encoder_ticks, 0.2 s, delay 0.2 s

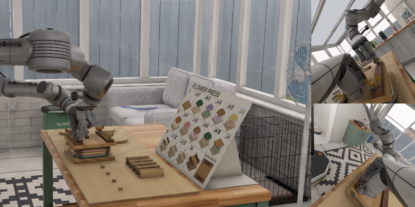R joints 85 45 -88 98 120 -48 -51, 590 -46 101, 0 0 -100, -29 96 0, 3, tips 16 35 135, 17 63 136, 7 47 80, -11 44 71. L joints 40 47 -49 107 90 -24 -31, 637 23 85, 22 -54 -81, -29 76 -59, 0, tips 23 -48 87, 20 -49 134, 6 -47 81, -10 -43 72. Torso joints 737. Base. Camera 274 -1629 526, 34 92 -19, 94 -34 3
3019,2556,1049,3165,3419,1499,1463,3,16,35,135,17,63,136,7,47,80,-11,44,71,2500,2579,1495,3264,3076,1772,1694,0,23,-48,87,20,-49,134,6,-47,81,-10,-43,72,737,0,0,2048

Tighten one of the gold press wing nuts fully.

3107,2589,884,3281,3234,1736,1847,0,20,69,119,24,28,117,7,47,76,-11,44,68,2497,2573,1491,3251,3080,1769,1680,0,22,-48,86,21,-38,128,6,-47,81,-11,-44,72,737,0,0,2048
